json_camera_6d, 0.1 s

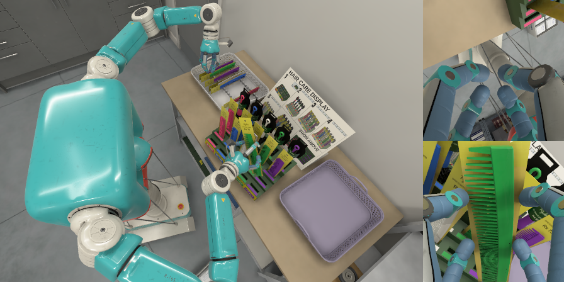R 142 34 758, 61 -45 66, 69 70 -16, 62, tips 0 -38 123, 38 0 123, 0 37 122, -37 0 122. L -10 -320 921, -4 79 62, 88 33 -36, 16, tips 0 15 123, 15 0 123, 0 -14 123, -15 0 123. Base. Camera 981, 4 -46 -89
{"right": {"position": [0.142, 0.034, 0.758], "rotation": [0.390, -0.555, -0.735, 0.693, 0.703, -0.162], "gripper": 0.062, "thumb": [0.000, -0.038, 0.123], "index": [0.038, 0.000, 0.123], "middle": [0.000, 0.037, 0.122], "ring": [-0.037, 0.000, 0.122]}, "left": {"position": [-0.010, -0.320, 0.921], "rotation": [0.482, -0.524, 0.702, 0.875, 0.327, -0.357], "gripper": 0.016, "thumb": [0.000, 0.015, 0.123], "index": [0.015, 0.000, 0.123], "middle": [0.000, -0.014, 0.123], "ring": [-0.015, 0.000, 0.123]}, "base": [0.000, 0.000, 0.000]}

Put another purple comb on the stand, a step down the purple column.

{"right": {"position": [0.148, 0.052, 0.772], "rotation": [0.445, -0.363, -0.818, 0.593, 0.805, -0.035], "gripper": 0.047, "thumb": [0.000, -0.015, 0.115], "index": [0.007, 0.000, 0.111], "middle": [0.000, 0.007, 0.111], "ring": [-0.006, 0.000, 0.111]}, "left": {"position": [-0.013, -0.339, 0.959], "rotation": [0.450, -0.577, 0.681, 0.892, 0.328, -0.312], "gripper": 0.016, "thumb": [0.000, 0.015, 0.123], "index": [0.015, 0.000, 0.123], "middle": [0.000, -0.014, 0.122], "ring": [-0.016, 0.000, 0.123]}, "base": [0.000, 0.000, 0.000]}
